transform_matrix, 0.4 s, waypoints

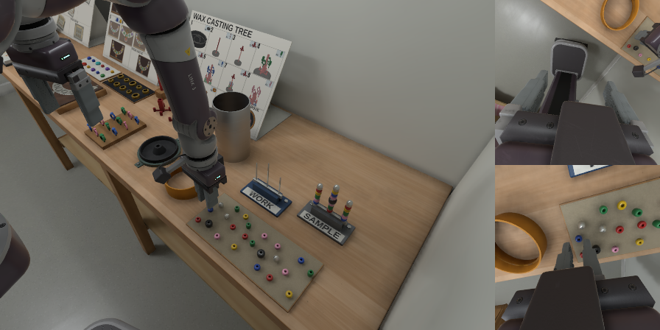R 421 -264 53, 0 0 -100, -39 -92 0, 20. L 346 -53 293, 0 0 -100, 0 -100 0, 94. Base. Camera 50 -518 592, 66 27 -70, 37 -93 -1
right matrix: 0.921 -0.390 -0.001 0.421 -0.390 -0.921 -0.001 -0.264 -0.001 0.001 -1.000 0.053; gripper: 0.020
left matrix: 1.000 0.000 -0.001 0.346 0.000 -1.000 0.002 -0.053 -0.001 -0.002 -1.000 0.293; gripper: 0.094
base: 0.000 0.000 0.000

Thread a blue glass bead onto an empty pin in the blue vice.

right matrix: 0.921 -0.389 -0.001 0.420 -0.389 -0.921 -0.001 -0.266 0.000 0.001 -1.000 0.020
left matrix: 1.000 0.000 -0.002 0.346 0.000 -1.000 0.002 -0.053 -0.002 -0.002 -1.000 0.293
